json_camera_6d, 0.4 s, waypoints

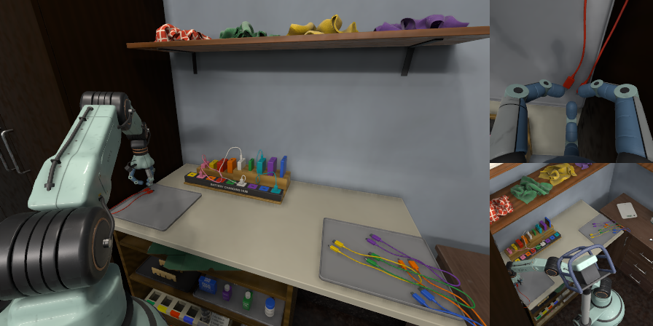R -456 95 1024, -2 92 39, -74 -28 61, 23, tips 0 -20 133, 17 10 133, -17 10 133. Base. Camera 551, 0 -92 -40
{"arm": {"position": [-0.456, 0.095, 1.024], "rotation": [-0.672, 0.282, -0.685, -0.741, -0.275, 0.613], "gripper": 0.023, "thumb": [0.000, -0.020, 0.133], "index": [0.017, 0.010, 0.133], "middle": [-0.017, 0.010, 0.133]}, "base": [0.000, 0.000, 0.000]}

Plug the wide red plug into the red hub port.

{"arm": {"position": [-0.468, 0.139, 1.039], "rotation": [-0.675, 0.270, -0.687, -0.735, -0.320, 0.597], "gripper": 0.024, "thumb": [0.000, -0.019, 0.133], "index": [0.017, 0.010, 0.133], "middle": [-0.017, 0.010, 0.133]}, "base": [0.000, 0.000, 0.000]}
